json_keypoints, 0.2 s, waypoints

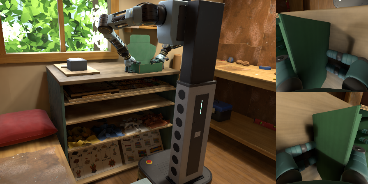R 488 -129 855, -4 56 -83, -7 83 56, 13, tips 19 -19 109, 19 10 106, -19 10 106, -19 -17 106. L 470 70 854, 6 -56 -83, -7 83 -56, 18, tips 19 17 107, 19 -17 107, -19 -17 107, -19 16 107. Base. Camera -918 883 1180, 82 -50 -29, -51 -86 4
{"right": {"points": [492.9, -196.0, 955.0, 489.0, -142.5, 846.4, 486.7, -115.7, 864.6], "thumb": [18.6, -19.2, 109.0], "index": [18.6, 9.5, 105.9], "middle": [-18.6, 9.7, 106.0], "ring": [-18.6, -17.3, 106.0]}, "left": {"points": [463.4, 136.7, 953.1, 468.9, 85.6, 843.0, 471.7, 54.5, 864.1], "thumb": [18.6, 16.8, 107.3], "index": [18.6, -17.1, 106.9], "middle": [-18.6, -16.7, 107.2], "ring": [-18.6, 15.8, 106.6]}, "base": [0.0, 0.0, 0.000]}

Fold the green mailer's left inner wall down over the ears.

{"right": {"points": [494.2, -199.3, 948.0, 488.5, -139.1, 843.8, 487.1, -122.4, 855.6], "thumb": [18.6, -18.8, 108.9], "index": [18.6, 7.0, 103.9], "middle": [-18.6, 7.2, 104.0], "ring": [-18.6, -15.8, 106.6]}, "left": {"points": [463.8, 138.2, 947.5, 468.5, 84.3, 838.9, 471.3, 54.8, 859.7], "thumb": [18.6, 16.4, 106.7], "index": [18.6, -15.5, 106.8], "middle": [-18.6, -15.5, 107.0], "ring": [-18.6, 15.6, 107.1]}, "base": [0.0, 0.1, 0.000]}
